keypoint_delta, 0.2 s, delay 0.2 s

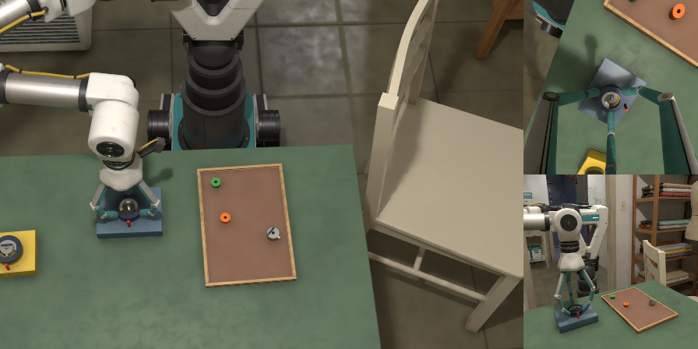R -186 1505 704, 0 100 -1, 7 -1 -100, 48, tips 0 -30 198, 27 15 198, -26 16 198. Camera 1550, 5 89 46, 100 -5 0

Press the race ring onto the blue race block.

R502484501500500504501500494t500497500i503502500m498501500
